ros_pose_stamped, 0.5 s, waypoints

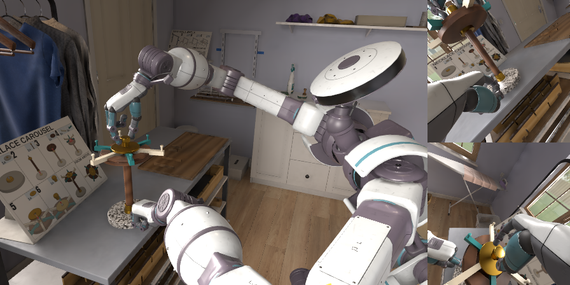R 812 -39 1115, 1 1 -100, 85 53 1, 13, tips 8 35 154, 36 82 155, 9 55 88. L 741 67 830, 20 -16 -97, -76 59 -26, 0, tips 45 -96 117, 40 -136 150, 8 -50 80. Base. Camera 539 864 1469, 0 -93 -37, -100 -1 4
right_pose: {position: {x: 0.8117, y: -0.0391, z: 1.1153}, orientation: {x: 0.483, y: 0.875, z: 0.005, w: 0.003}}
right_gripper: {position: 0.0134}
right_thumb: {thumb_x: 0.0079, thumb_y: 0.0349, thumb_z: 0.1535}
right_index: {index_x: 0.0361, index_y: 0.0820, index_z: 0.1548}
right_middle: {middle_x: 0.0090, middle_y: 0.0554, middle_z: 0.0878}
left_pose: {position: {x: 0.7408, y: 0.0674, z: 0.8301}, orientation: {x: -0.436, y: 0.891, z: -0.118, w: 0.055}}
left_gripper: {position: 0.0000}
left_thumb: {thumb_x: 0.0445, thumb_y: -0.0958, thumb_z: 0.1168}
left_index: {index_x: 0.0402, index_y: -0.1359, index_z: 0.1496}
left_middle: {middle_x: 0.0078, middle_y: -0.0499, middle_z: 0.0799}
base: {forward: 0.0000, left: 0.0000, turn_left: 0.000}

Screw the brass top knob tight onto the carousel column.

right_pose: {position: {x: 0.8132, y: -0.0391, z: 1.1143}, orientation: {x: 0.483, y: 0.875, z: 0.004, w: 0.002}}
right_gripper: {position: 0.0000}
right_thumb: {thumb_x: 0.0137, thumb_y: 0.0533, thumb_z: 0.1532}
right_index: {index_x: 0.0353, index_y: 0.0636, index_z: 0.1518}
right_middle: {middle_x: 0.0090, middle_y: 0.0553, middle_z: 0.0874}
left_pose: {position: {x: 0.7397, y: 0.0691, z: 0.8187}, orientation: {x: -0.437, y: 0.893, z: -0.096, w: 0.048}}
left_thumb: {thumb_x: 0.0445, thumb_y: -0.0954, thumb_z: 0.1175}
left_index: {index_x: 0.0396, index_y: -0.1221, index_z: 0.1537}
left_middle: {middle_x: 0.0078, middle_y: -0.0499, middle_z: 0.0796}
